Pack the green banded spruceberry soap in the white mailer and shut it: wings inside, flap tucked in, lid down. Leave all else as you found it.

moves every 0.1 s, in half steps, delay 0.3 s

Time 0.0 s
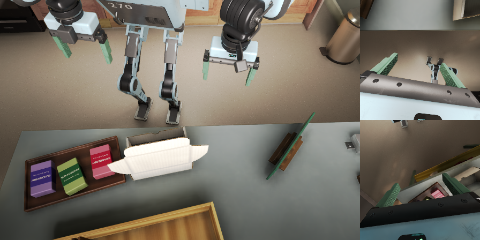C558 R436616376500600499598500479110e373576417 L531633368500600500402500521110e581574427

hold
B502500505
B509498517
B518497532
B526496547
B532495558
B536494566
B538494569
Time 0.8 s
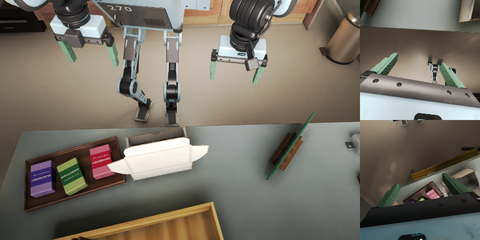C558 R444616368500600499599499488110e378576403 L540632369500600500401500513110e585574431

B537495567
B534496562
B529496553
B521497540
B513498525
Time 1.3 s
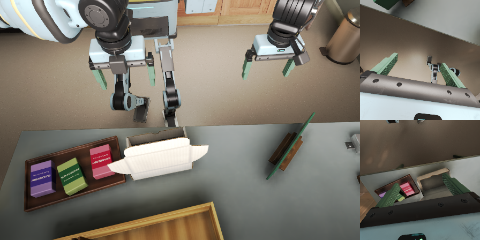C558 R472616349500600500599500513110e399576367 L564633374500600500401500487110e591575446

hold
hold
B500500500
hold
L501500499
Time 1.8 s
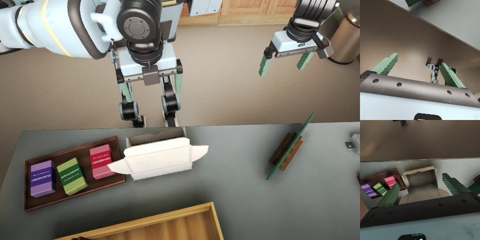C558 R482616344500600500598500522110e407576356 L572633377500600500402500479110e593574451

L504498501499500501500
L507496504496500502500
L512498505496498502500e502502515
L513498504496498502500e502502515
L514494505494498503500e504506520
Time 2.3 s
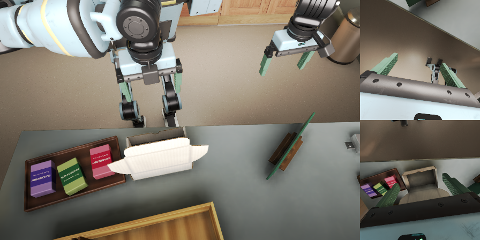C558 R482616344501600500598500522110e407576356 L573632377499600498402499479110e594575452

L517496508494498503500e505510524
L517496508493498505500e505512524
L519496506492500503500e507514528
L520496508490500505500e507516528
L520498508490500505500e507520531
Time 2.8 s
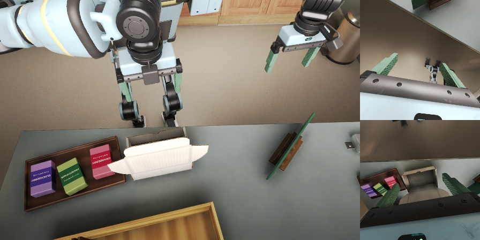C558 R482616344501600500598499522110e407576356 L577631379496600493403495477110e595577458

L519498506489500506500e507524528
L516500506489500506500e508528529
L514500505488502508500e508530526
L513502504486504509500e507532528
L511504499486504509500e507534522
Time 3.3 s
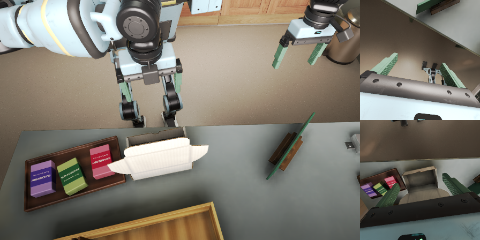C558 R482616344501600500598499522110e407576356 L582630381491598483403487478110e597584466

L506506497486504509500e508540518
L501508493485506508500e508542515
L495508487483510509500e508544510
L491506483483512509500e507546504
L488506481483512509500e507548495
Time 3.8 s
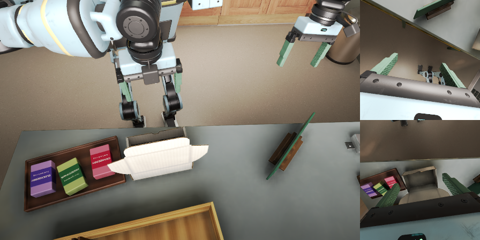C558 R482616344501600500598499522110e407576356 L584632380481594471404476486110e599594472

L483506477485512508500e508550488
L476506473486514509500e506548481
L470506470488516511500e507546477
L467508470489518509500e505544467
L463506469493518507500e504540460
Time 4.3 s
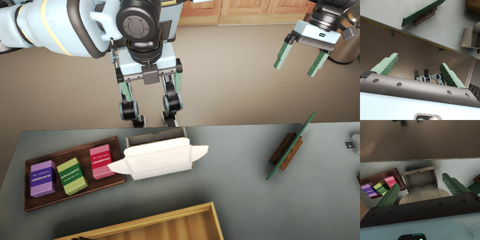C558 R482616344501600499598499522110e407576356 L579633374469586460406467502110e601607470

L457506467496518507500e502534453
L455506467497518506500e500524449
L450504468499520504500e497524443
L448500469500522503500e496516439
L448498469503522500500e494504438
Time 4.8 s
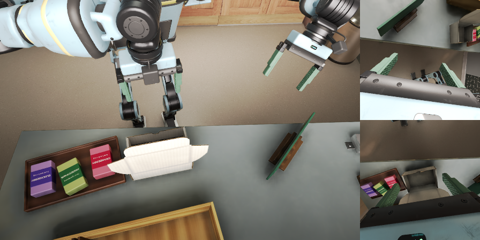C558 R482616344501600500598500522110e407576356 L568635365456581462410461520110e601617458

L445496472503522497500e491498432
L446492473504522496500e490494440
L446490476504522493500e487486437
L449488478504522490500e486478441
L452486481504522487500e483474441
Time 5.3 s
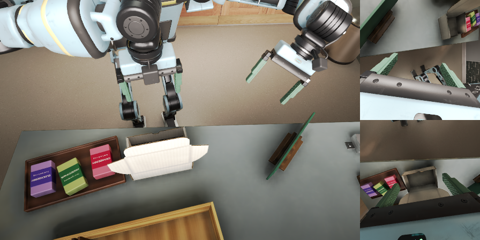C558 R482616344501600500598500522110e408576356 L554634357450583474416461538110e600619441

L457484482503520484500e482468446
L462484485503518484500e482460451
L465482488503516484500e481462456
L468480490503514481500e480464460
L474480490503514481500e478456464
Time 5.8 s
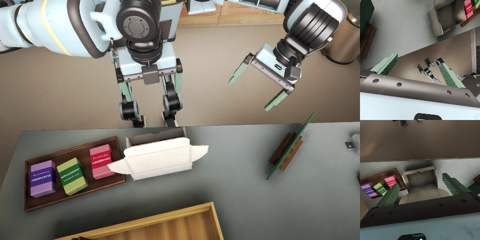C558 R482616344501600500598500522110e407576356 L541630352457589486420470553110e595610425

L477482493503512481500e480456468
L483482495502510483500e479458476
L486484495502508483500e481460480
L490482496502508483500e481462483
L493482496501506484500e481468483
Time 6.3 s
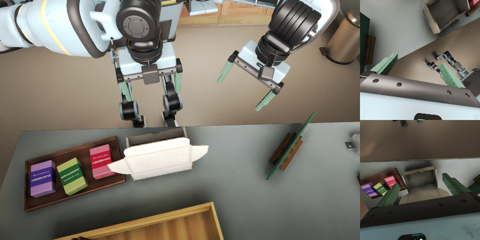C558 R482616344501600500598500522110e407576356 L535625350472596493423482562110e589599415

L494486497499504486500e484470488
L494486497501504487500e485470492
L496488499501504487500e485472492
L499490499501502490500e488478495
L499492499500500494500
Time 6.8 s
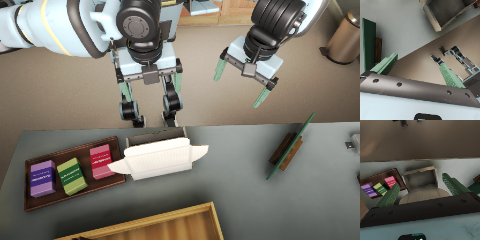C558 R482616344501600500598500522110e408576356 L533621349486599495425493566110e584590411

L500494500500500497500
L500498500500500497500
hold
hold
hold
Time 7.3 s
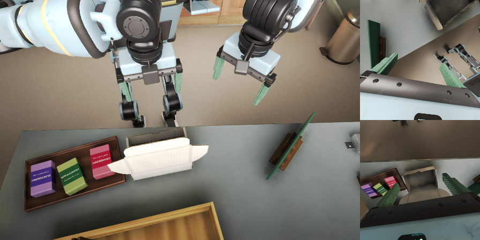C558 R482616344501600500598500522110e408576356 L532619349492600495425497566110e582586410

R488506492500498500464
R472514483499494499500
R452526470496490499500
R434536459494486497500
R420544451494484497500
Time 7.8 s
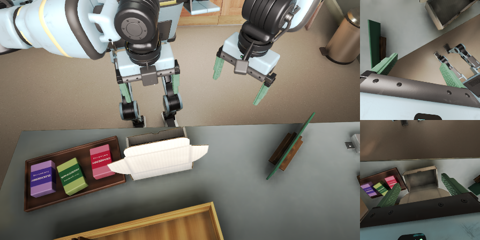C558 R479617343501600499597499524090e405577355 L532619349492600495425497566110e582586410

R408548444494482497500e410534492
R404550442493480496500e405530500
R404550442491480498500
R404552442493482499500
R405552441493482499500
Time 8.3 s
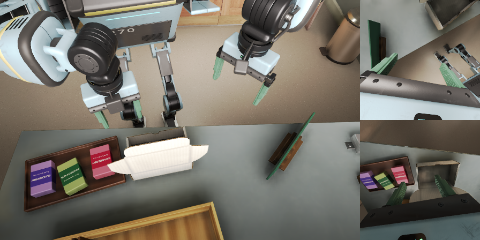C558 R457629329505600493592498539074e382585352 L532619349492600495425497566110e582586410

R408548444493482496500
R414546449493482496500
R430538458494486497500
R446528467496490499500
R469514480497494500500e485504508
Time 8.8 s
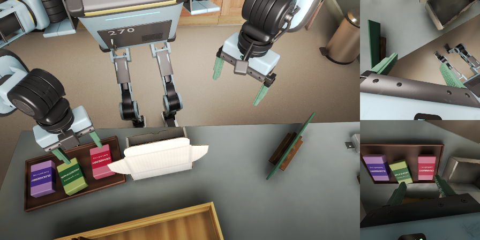C558 R432643313509599487584499554074e360597356 L532619349492600495425497566110e582586410

R487506491
hold
hold
hold
R496516502500506500500
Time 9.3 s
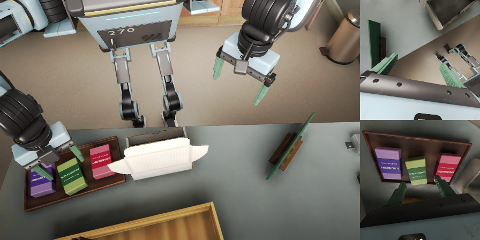C558 R424647308510598486581500559074e355599358 L532619349492600495425497566110e582586410

R492532500500512500500
R491552498500514500500
R497560494500510500500
R501554493
R503540494500502500480
R503522497
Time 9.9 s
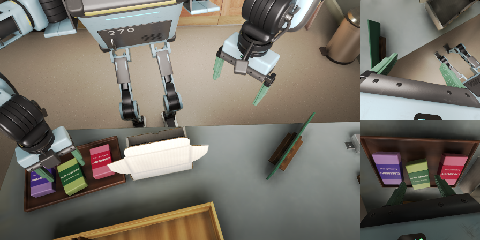C558 R423655308509598485585500552074e354603358 L532619349492600495425497566110e582586410

hold
hold
R499498501
R499482501500500500496
R499462504
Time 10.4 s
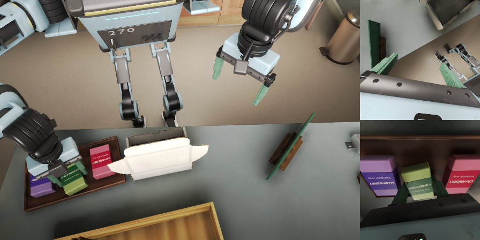C558 R423662307509598485586500551056e355606358 L532619349492600495425497566110e582586410

R503438508e500466503
R513422515500502500500
R548432530500508500500
R584456544500514500500
R610474549499516501500
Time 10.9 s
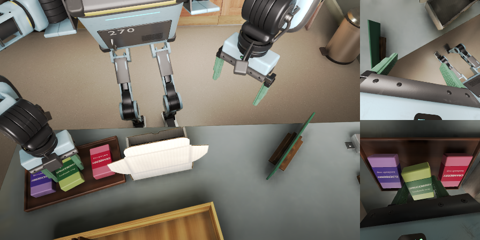C558 R424650309509598485587500550056e355600358 L532619349492600495425497566110e582586410

R620484547500518500500e589476470
R624492539500518500500e603478472
R626496531500518500500e612484478
R626500519499518499500e617490484
R619504511499516499500e614496493
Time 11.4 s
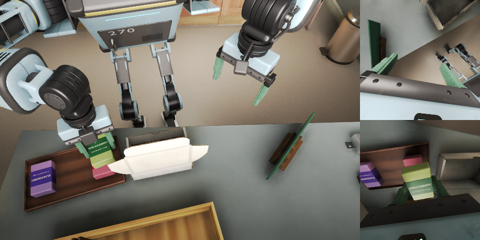C558 R453643321506599484593500536056e376593351 L532619349492600495425497566110e582586410

R599506507499514499500e600502499
R574506505500510500500e574502505
R543500501
R520500499500502497500
hold
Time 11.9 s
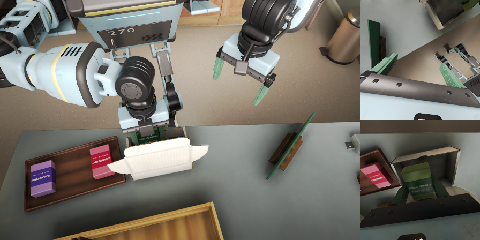C558 R481644324503599483597501523056e405592350 L532619349492600495425497566110e582586410

R500498500
hold
hold
R496516496500502500500
R493534493500504500500
R494556495
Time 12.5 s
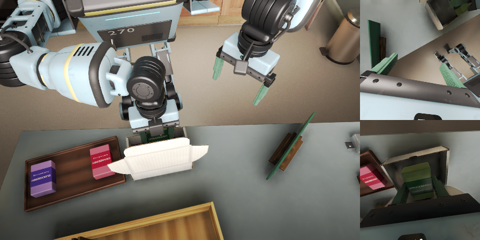C558 R484644324504598483598500522056e407592350 L532619349492600495425497566110e582586410

R497570494
R498566496
R500550497
R500528500
R501510501499500501516
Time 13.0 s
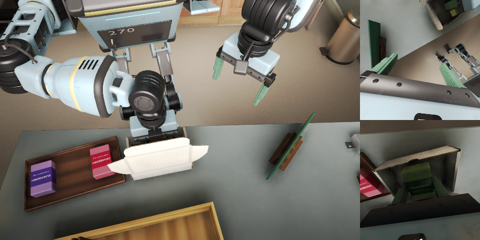C558 R483657323504598483598500520056e406600349 L532619349492600495425497566110e582586410

R501502501
hold
hold
hold
hold
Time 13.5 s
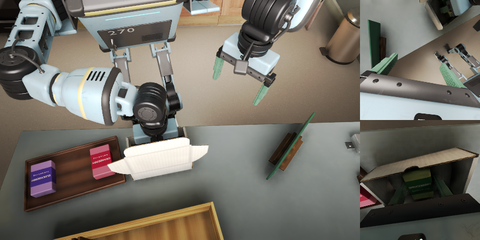C558 R483663323503598483598500520072e407602349 L532619349492600495425497566110e582586410

R500498500
R499486504
R497468506 L499500499500502500460
R495444509501504499500 L497500492500506500460
R491426510503510497460 L492500485500508500460
R478422507506526497500 L487500475499512501460
R466426499507542495500 L484500470497518500460
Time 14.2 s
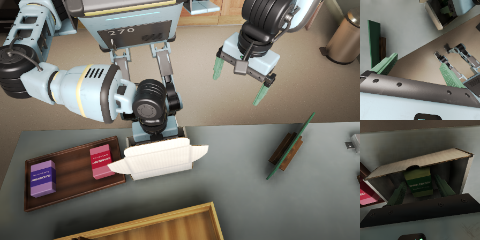C558 R483658324503598483598500520072e406598349 L532619348492600495426497567101e582586410

R460436491510552492500e471464506 L481502461497522500468
R458444486510556492500 L478500456497524500500
R458446486510558492500 L475500450496528502500e463496464
R458446486511558494500 L472502448496530502500e459496462
R461450483511558494500 L471504446496530502500e457500464
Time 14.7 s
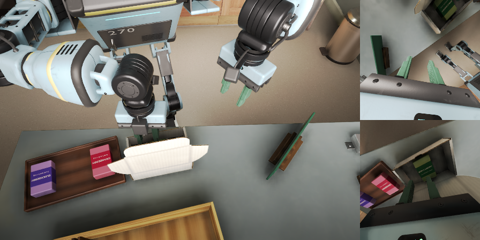C558 R475638324503599488599495485032e399589350 L528619340491599496437498578032e575587402

R464458481510558492500 L469506448496530502500
R468466473510558492500 L469506448494530500500
R471476466511558491500 L468508452494528500500
R480486460510556492500 L471508460497522500500
R484492455510556492500 L477506469497516500500
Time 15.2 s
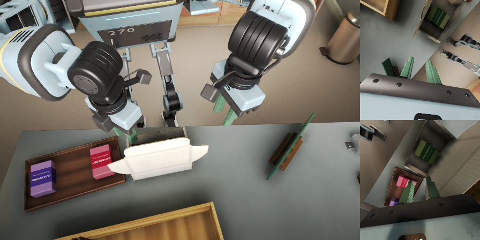C558 R464625319506600495575492435032e392584352 L520620326488599496462499593032e563587392

R485498457510554492500 L485506478497512500500
R487500461508550494500 L488504484499508501500
R493500472506534497500 L491502489500506500500
R496500486501516499500 L494502495
R498500496
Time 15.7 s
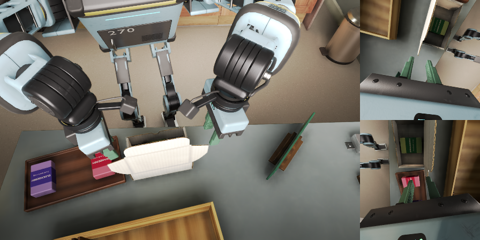C558 R459622308513599501531497405032e392585351 L514622317487599496479502598032e554588386

hold
R500498500500500500500
hold
R501502499 L500502500
R507516498500498500500 L496516499501502501500
R511532499503494500500 L490532496504506501500
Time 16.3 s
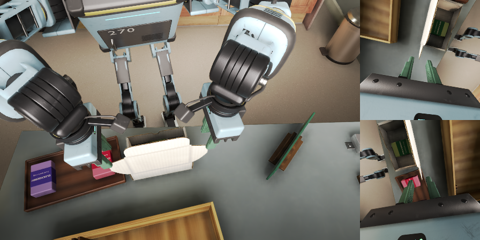C558 R458622305514599501520498402032e393585351 L513622316487599496481502598032e552588385

R511546499 L490548496504504501500
R508552500501502501497 L490552499503498500497
R505536507500524503500 L493538505501478499500e513512504
R502516513500546503497e486492504 L493518510500456497500e519496509
R501502514499558504500 L494504513500444494497e516488512
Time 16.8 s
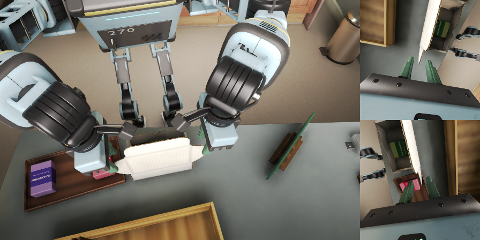C558 R460631305513599503521500402029e394590350 L510631315486599499482499598030e552593384

R502500515499560507497 L492500515502440491500
R502502515499560510500 L492502515504440490497
R504502517498562511497 L489502515504438490500
R505500518499562510500 L488500513502438491497
R508500518499560507497 L487500515502438491500e486484498
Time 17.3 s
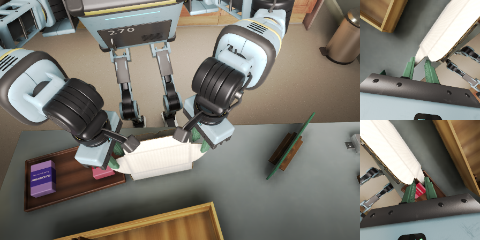C558 R461633309507600497471499404023e393586351 L508634319494600495437501578023e554591385

R508502518497562503500 L485502513501438496497e492482503
R508504518496562499497 L484502512496438499500
R509504517490560493500 L485506513490438502497
R511506518485558489497e481478509 L484506512485440505500
R512508516484558485500 L484506512479442508497
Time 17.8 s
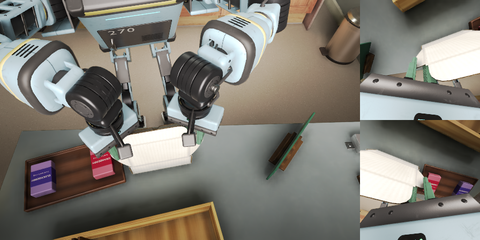C558 R463634314499600493423495437015e395583352 L505634322503600494405505530017e552587386

R512510516482556484497 L482508511476444508500
R508516518471546482500 L485514513468454506497
R504522522458532481497 L488522519455466502500e534486525
R498532526450516484500 L493530523446480497497
R498540526444506487500 L495538523443492491500
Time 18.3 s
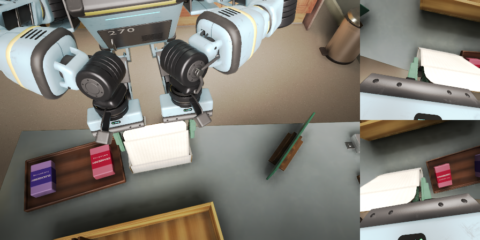C558 R465636318506596473401502483008e389577355 L501637326505596474402499478007e558586389

R500546521443500489500 L492544517443500489500
R501546517447498490522e515536481 L494544513447500487500
R503532511466498493500e515544478 L495530509467500492500
R504516504484498497500 L494518503486500495500
R501506499494500500500 L497510500497498497500
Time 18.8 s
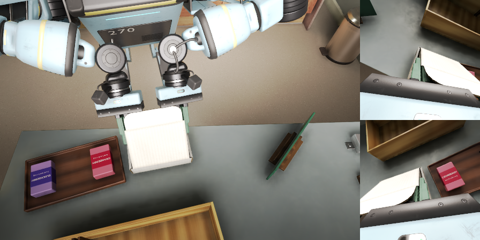C558 R464644325515569429401509488011e386576355 L499645333512569428404490474001e564586393

hold
R500502497 L499506499504500498500
hold
R500500500
R495494512500500503500
R490486526
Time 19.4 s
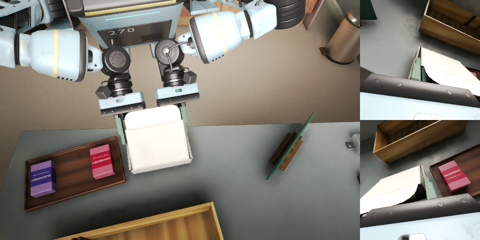C558 R464646326517563424401511487024e387579354 L499646333514562422404489474001e563588392

R484474550500500503500e490490505
R475466566502498504500e479494505 L499504501
R453468555510490504500e430508509 L497504503
R432474530523482502500e375522522
R429474495534476501500e353526540 L499506499
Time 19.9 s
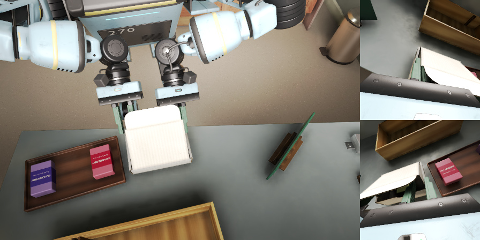C558 R461641336516563424401508486024e385577355 L499646334514562423404489474001e563588392

R443468467543470501500e369542543 L499506501
R473458446544468499500e423536528
R505454435544468499540
R547476440542468498540
R580508454541468499540
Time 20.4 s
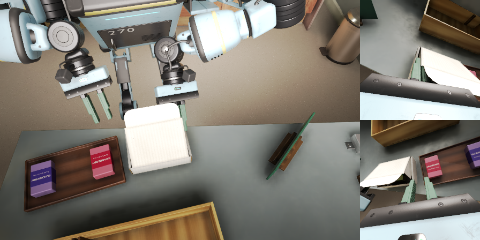C558 R447632334530583453407515466024e354585363 L498646335514562423404489474001e563588392

R597528461538470500540
R603536467537472498537
R593536471533476500500
R581530473527480500500
R574528475525480499500
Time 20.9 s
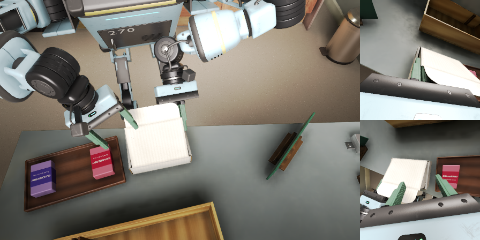C558 R468632321538592498420532450092e377591352 L498646335514562423404489474001e563588392

R566534478523482499500
R553540483518486501500
R531548493
R510550504503498500500 L500506497503500500523
R498538511
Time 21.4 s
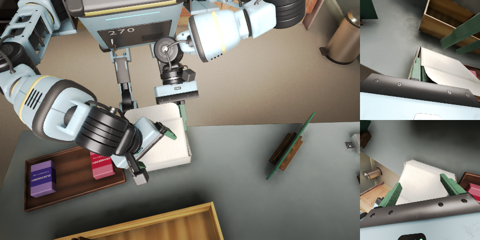C558 R487641315536590527430544445099e409601349 L498646335514562423404489474001e563588392

R495522517 L501504496
R496510513
hold
hold
L504504496
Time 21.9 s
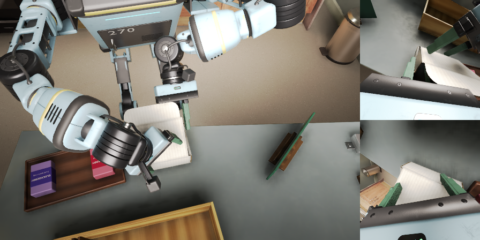C558 R488649317536589527431545444099e407605348 L498646336513562423404489475024e563588392

L503498506503498497500
L501488520
L495472544501500496500e498470509
R499504504 L489460566504502496500e496460513
L481452575517506499500e505456521
L475450569530510503497e508456526
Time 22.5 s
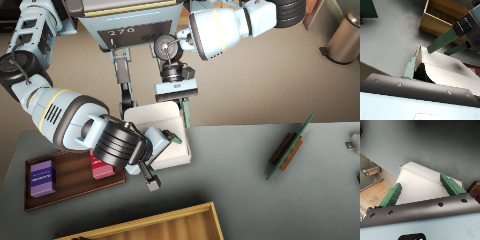C558 R488649318536589528431545444099e407605348 L498644339513563423404490475024e563585393

L461450549534512507500e499470516
L446452524536512508497e488498492
L434456492529510507500
L429462465520508505497
L436468461511506502500
